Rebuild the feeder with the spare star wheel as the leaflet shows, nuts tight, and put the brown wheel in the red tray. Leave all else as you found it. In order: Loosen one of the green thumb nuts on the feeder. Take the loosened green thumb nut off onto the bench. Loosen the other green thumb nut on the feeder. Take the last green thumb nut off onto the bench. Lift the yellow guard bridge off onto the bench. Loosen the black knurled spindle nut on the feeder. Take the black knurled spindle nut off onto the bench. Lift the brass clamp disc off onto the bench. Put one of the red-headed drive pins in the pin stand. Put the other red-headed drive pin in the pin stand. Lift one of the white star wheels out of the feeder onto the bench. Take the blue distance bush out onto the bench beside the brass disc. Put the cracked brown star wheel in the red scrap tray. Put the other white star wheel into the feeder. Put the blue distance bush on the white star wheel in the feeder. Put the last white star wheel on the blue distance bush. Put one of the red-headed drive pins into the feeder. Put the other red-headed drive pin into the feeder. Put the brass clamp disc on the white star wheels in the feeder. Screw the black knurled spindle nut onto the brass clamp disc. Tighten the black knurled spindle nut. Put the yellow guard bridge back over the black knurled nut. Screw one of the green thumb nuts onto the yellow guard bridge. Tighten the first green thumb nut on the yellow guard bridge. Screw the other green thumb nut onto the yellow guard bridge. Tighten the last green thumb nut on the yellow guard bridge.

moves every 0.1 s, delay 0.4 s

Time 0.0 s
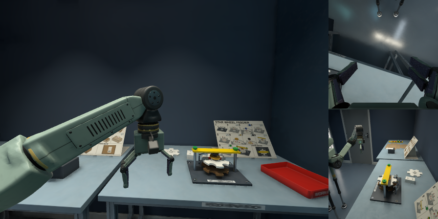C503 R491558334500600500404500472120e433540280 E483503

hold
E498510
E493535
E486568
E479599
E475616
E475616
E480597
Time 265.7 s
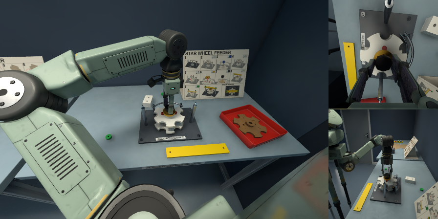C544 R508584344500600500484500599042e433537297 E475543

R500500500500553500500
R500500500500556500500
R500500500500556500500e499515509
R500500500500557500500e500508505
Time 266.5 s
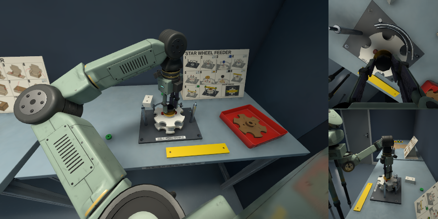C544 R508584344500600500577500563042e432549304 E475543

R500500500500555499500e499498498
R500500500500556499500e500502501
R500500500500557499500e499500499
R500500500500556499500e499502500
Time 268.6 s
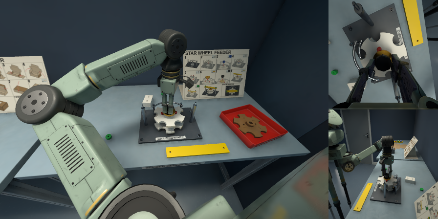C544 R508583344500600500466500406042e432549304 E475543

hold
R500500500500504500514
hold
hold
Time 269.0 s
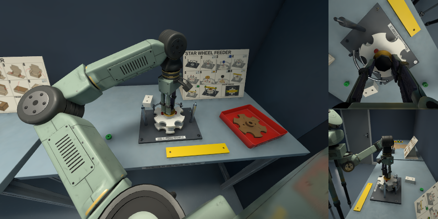C544 R508584344500600500441500419042e432550305 E475543

hold
R500499500
R500493500500499500500
R500485499500496501500
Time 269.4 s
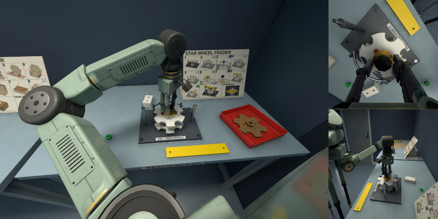C544 R508584344500600500438500421054e432550305 E475543

R504479495501494501500
R509479489500492500500
R518486479500488500500
R527498469500483500500
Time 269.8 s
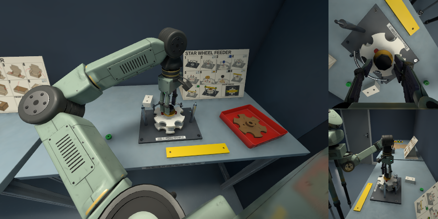C544 R508582344500600500439500421056e432550305 E475543

R533509461500480500500
R536515457500478500500e512490505
R536520456500478499500e516504518
R535524457499478499500e520510525
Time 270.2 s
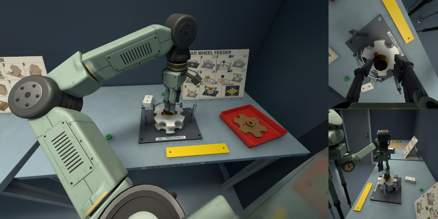C544 R514575338500600500452500412056e435543304 E475543

R531527462499479499500e521511525
R526528469499481499500e521515525
R516526480499487499500e514515519
R508522490499492499500e506511510
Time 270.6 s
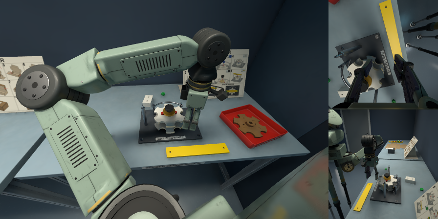C544 R529582320499600501482501402056e441538306 E475543

R502512497
R500504500
R500501501500500500500
R500500500
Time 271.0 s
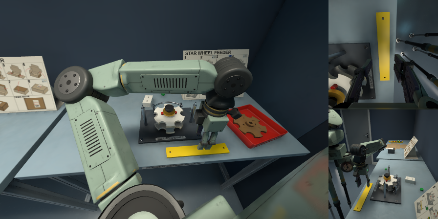C544 R538593308499600500505500400056e449543316 E475543

hold
hold
hold
R501509500
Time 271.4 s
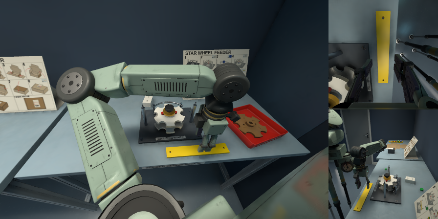C544 R538595308500600500507500400056e449544316 E475543

R501518500500500499500
R500524500
R500524501
R500524500
R500523499
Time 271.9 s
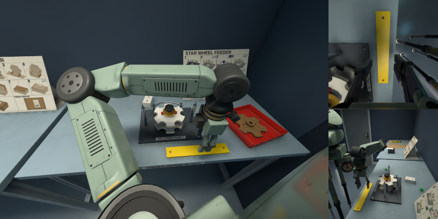C544 R538596308500600500507500400056e449544317 E475543

R499518500
R500513500
R500506500
R500502500
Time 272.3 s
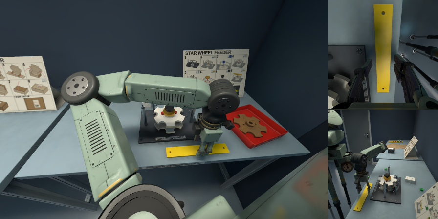C544 R539606308500600500507500400056e449548318 E475543

hold
hold
R500500500500499500460
R500500500500499500460
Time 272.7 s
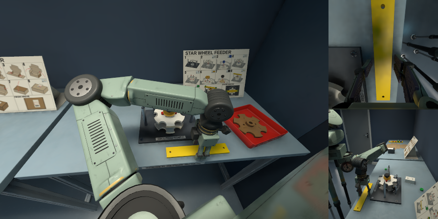C544 R538612308500600500507500400056e448550319 E475543

R500500500500500500460
R500500500500500500460
R500500500500500500460
R500500500500500500490
R500500500500500500490
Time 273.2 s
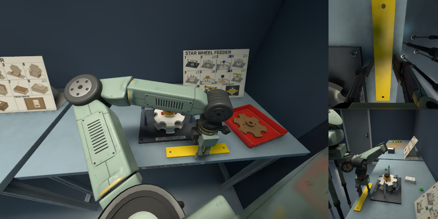C544 R538612308500600500508500400050e448550319 E475543

R500500500500500500490
R500495500
R500487501
R497475505500501501500
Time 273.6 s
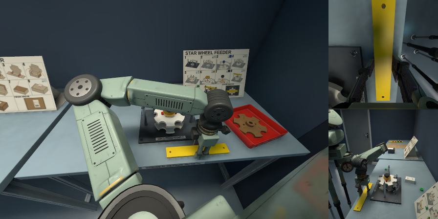C544 R538612308500600500508500400043e448550319 E475543

R492461510
R485452517500500500500
R479448524
R474449531
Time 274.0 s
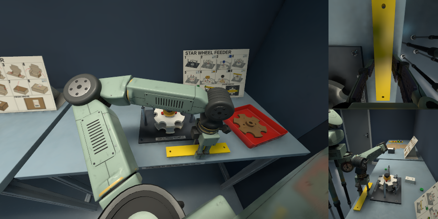C544 R538610308500600500508500400043e448549318 E475543

R470453536e488498489
R467459540e489501491
R465464542e491498490
R466473541e491488484
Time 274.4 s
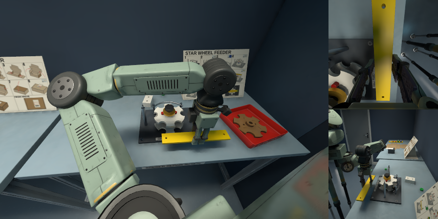C544 R533591315501600500507500400043e443545313 E475543

R468484538501499501500e492488485
R475498529
R485512518
R494515509
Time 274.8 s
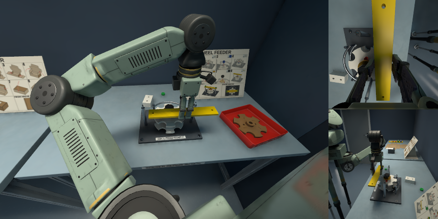C544 R519573331501600499507499400043e438545308 E475543

R498508503
hold
hold
hold
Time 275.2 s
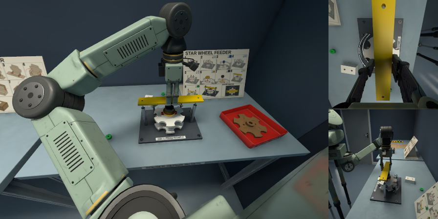C544 R509571343500600500508500400043e435544304 E475543

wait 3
R500501500
R500503500
R500504500
R500505500
R500505500
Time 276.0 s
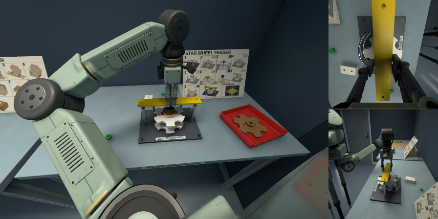C544 R508573344500600500508500400043e434545305 E475543

R500505500
R500505500
R500506500
R500506500
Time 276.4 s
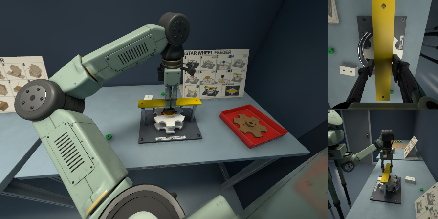C544 R508575344500600500508500400043e434546305 E475543

R500505500
R500503500
R500501500
hold
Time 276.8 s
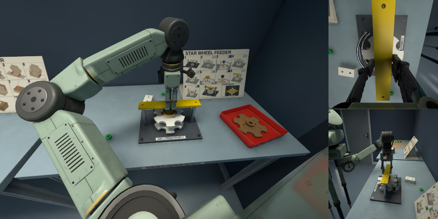C544 R509577344500600500508500400043e433547305 E475543

R500500500
hold
R500500500500500500510
R500500500500500500509
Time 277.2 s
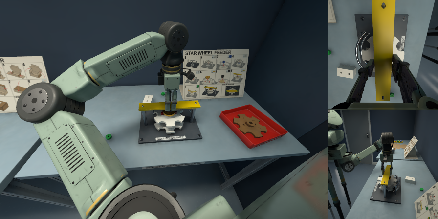C544 R508579344500600500508500400043e433548305 E475543

hold
hold
R499495500
R498486500500499501500
R491481497500493501500
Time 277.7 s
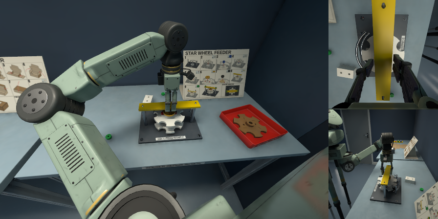C544 R508579344500600500508500400053e433548305 E475543

R480481494500485500500
R465487490500477499500
R451496487500471500500
R443502484500468500500
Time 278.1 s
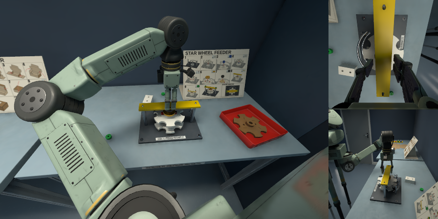C544 R508575344500600500509500400052e433547304 E475543

R440504483499467500500
R440505483499466500500
R440506483500466501500
R443514484500466501500e488494440
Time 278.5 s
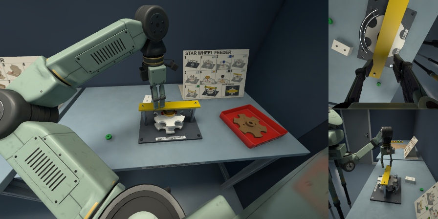C544 R491571339500600501544501410052e426544292 E475543

R446526485499466500500e491496442
R451536486499465500500
R456541488500466501500
R459543489500467501500
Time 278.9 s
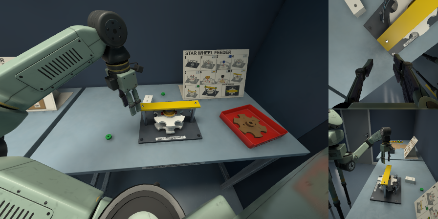C544 R466574332500600501581500442052e414546269 E475543

R466542490500471500500
R476537493500477500500
R488528496500486501500
R496517499500493501500
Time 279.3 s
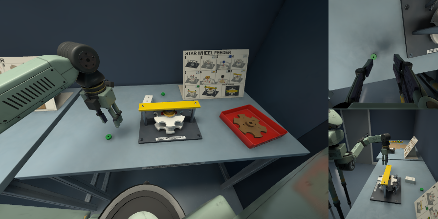C544 R445590327500600500599500490052e411548248 E475543

R499507500
hold
R500500500
hold
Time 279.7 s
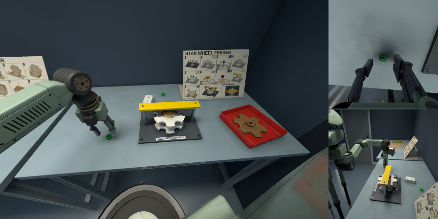C544 R437604324500600500598500519052e409553239 E475543

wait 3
R501509501501500500485
R501517501
R500518501
R500512500
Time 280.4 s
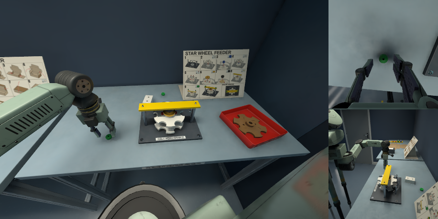C544 R437605324500600500598500520052e409553239 E475543

R500507500
hold
R500500500
hold
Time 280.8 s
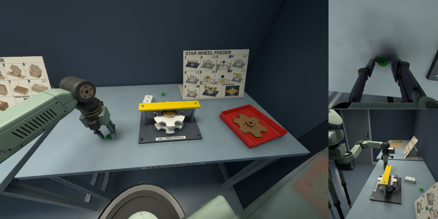C544 R437610324500600500598500520040e408556239 E475543

R500500500500500500463
R500500500
hold
hold
hold
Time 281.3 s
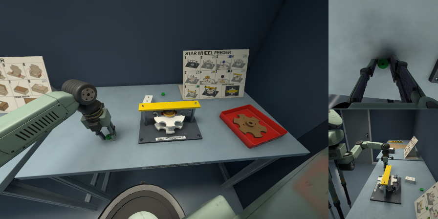C544 R437612324500600501598500520037e408557239 E475543

hold
hold
hold
R500498500500499500500
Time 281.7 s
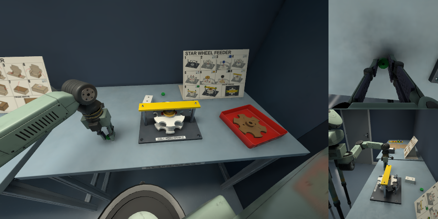C544 R437612324500600501598500520025e408557239 E475543

R501491500500497500500
R503482501500493500500
R511469505500480500500
R520459509499467500500e510469515
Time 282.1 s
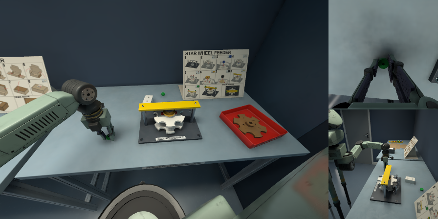C544 R437612324500600501598500520025e408557239 E475543

R531453513499457500500e510471524
R537452515500453500500e509478531
R540451517500451500500e509482537
R542451518500451499500e513479538
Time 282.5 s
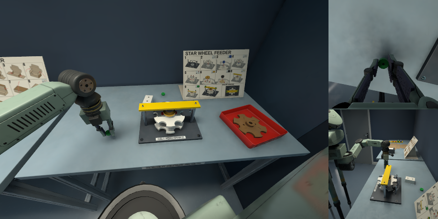C544 R440602326500600501592500540024e410551240 E475543

R542460518500454499500e513485541
R543469518500457500500e513489542
R542482517500461500500e515490538
R539492516500466499500e514494535
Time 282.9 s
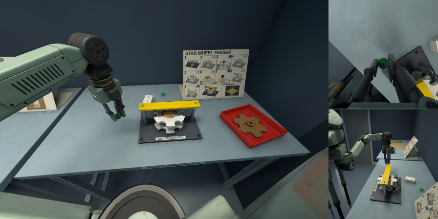C544 R456581332499600500545500589024e414540252 E475543

R527505511500476499500e507501523
R514514506501486499500e502503510
R504512502501493500500
hold
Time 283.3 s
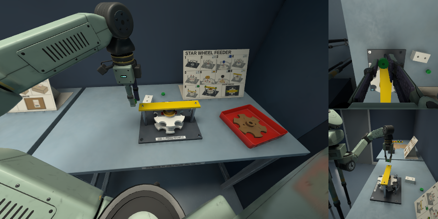C544 R473569339499600500487500599024e420534269 E475543

R500500500
hold
hold
hold
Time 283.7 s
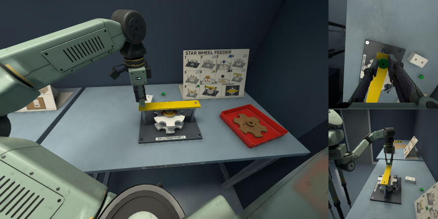C544 R479573342500600500468500595024e423534275 E475543

hold
R500501500
R500502500499500499500
R500503500
R500503500
R500503500
R500503500
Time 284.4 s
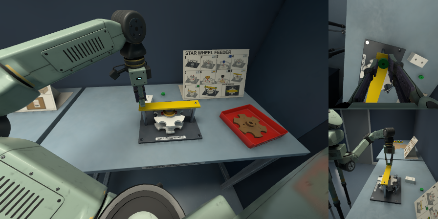C544 R479573342500600500468500595024e423534275 E475543

R499503500
R499503500
hold
R500502500
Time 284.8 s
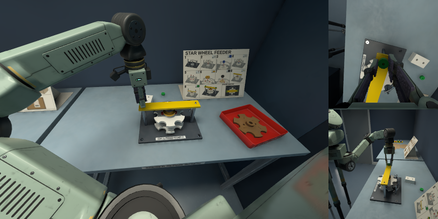C544 R479574342500600499468501595024e422534275 E475543

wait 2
R500502500500523500500
R500502500500545500500
R500502500500554500500e491530519
R500502500500554499500
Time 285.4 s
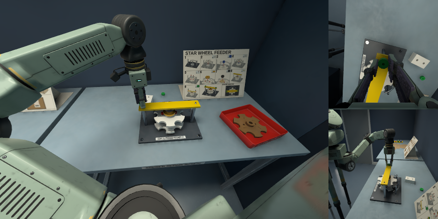C544 R479575342500600500468500595024e422535275 E475543

R500502500500555499500e496515508
R500502500500556499500e499504501
R500502500501555500500e499501499
R500502500501553499500e499501499
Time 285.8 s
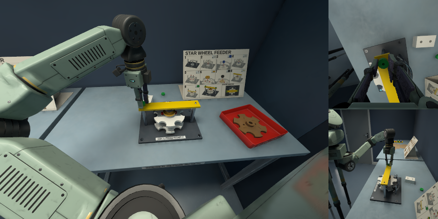C544 R479575342500600500528500596024e420542280 E475543

R500501500500541499500
R500501500500527499500
R500501500500521499500e499502499
R500501500500519499500e500494494
